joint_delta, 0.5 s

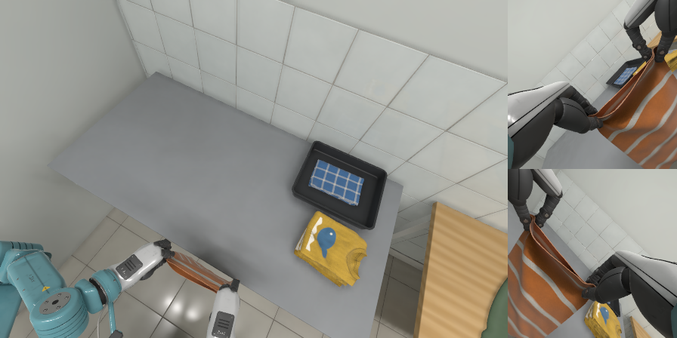R joints 120 39 -76 123 56 -84 72, 554 -88 1064, 37 9 -93, 90 21 38, 0, tips 15 37 125, 21 51 126, 4 49 126. L joints 105 34 -59 123 50 -95 63, 555 87 1065, 36 -9 -93, -90 21 -38, 0, tips 16 -39 125, 20 -51 126, 4 -46 125. Torso joints 168. Base. Camera 555 -103 1692, 45 16 -88, 45 -89 7

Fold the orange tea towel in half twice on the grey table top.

Rt501513496i499491497m501496498 Lt502479491i499516493m501505496 B500500500
